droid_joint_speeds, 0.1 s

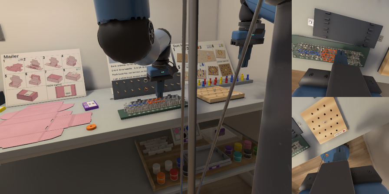R joints -5 -2 119 -1 -109 5, 435 -187 163, 14 0 -99, 0 -100 0, 2. L joints -15 -4 101 -7 -87 33, 446 146 60, 21 6 -98, 31 -95 1, 1. Torso joints 755. Base. Camera -223 172 250, 96 4 -28, 2 -100 -8

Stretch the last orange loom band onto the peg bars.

[0.00, 0.00, -0.01, 0.00, 0.00, 0.00, 0.94, 0.07, 0.21, -0.22, 0.16, -0.26, -0.07, 0.95, 0.000, 0.000, 0.000, 0.00]
